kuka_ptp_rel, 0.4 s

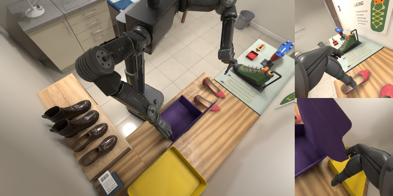R joints -8 122 -36 122 22 -11 94, 396 -438 341, 0 0 -100, 100 0 0, 81, tips 13 -10 103, 18 89 104, 3 90 105, -11 90 102, -24 88 86. L joints 99 27 -125 93 56 -77 151, 608 186 329, 32 -10 -94, -39 -92 -3, 81, tips 13 10 103, 18 -89 104, 3 -90 105, -11 -90 102, -24 -88 86. Torso joints 924. Base. Camera 403 -634 1086, -22 37 -90, 85 53 2

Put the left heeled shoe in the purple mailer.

R: PTP_REL {A1 0.08, A2 0.21, A3 -0.03, A4 0.06, A5 0.10, A6 0.11, A7 0.04}
L: PTP_REL {A1 -0.83, A2 1.49, A3 0.15, A4 -2.08, A5 1.03, A6 -0.29, A7 3.28}
SET_torso({t1 -1.0})
